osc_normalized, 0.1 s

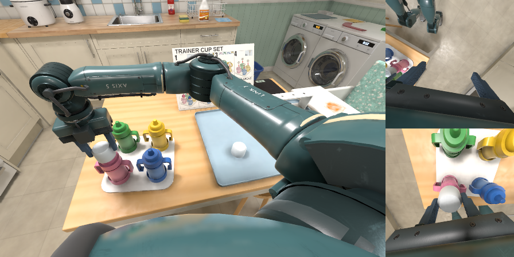R 469 34 164, -1 -1 -100, -19 -98 1, 54. L 262 361 372, 0 0 -100, 0 100 0, 110. Base. Head -32 45. Camera 98 -43 524, 60 -37 -71, -53 -85 0

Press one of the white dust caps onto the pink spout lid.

[0.000, 0.000, -0.035, 0.000, 0.000, 0.000, 0.24, 0.000, 0.000, 0.000, 0.000, 0.000, 0.000, -1.00, 0.000, 0.000, 0.000, 0.000, 0.000]
